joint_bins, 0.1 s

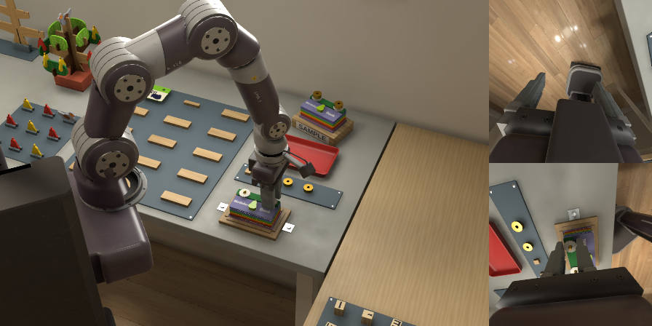R joints 88 20 41 100 1 18 -134, 71 -519 55, 0 0 -100, -70 71 0, 24. L joints 7 34 14 103 0 30 -7, 451 236 100, 0 0 -100, 0 -100 0, 94. Torso joints 731. Base. Camera -987 -96 1235, 69 -24 -69, -35 -94 -3

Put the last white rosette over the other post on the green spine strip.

128 128 128 128 128 129 128 109 128 128 128 128 128 128 128 255 128 128 128 128
